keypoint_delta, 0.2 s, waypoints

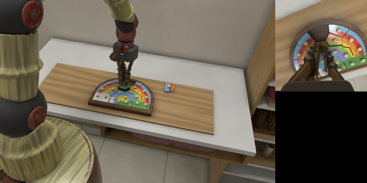R -17 717 873, 0 100 0, 87 0 -50, 9. Base. Camera 792, 4 67 75, 100 -5 0

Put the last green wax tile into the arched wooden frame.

R500506501507499496492499504 B500500500
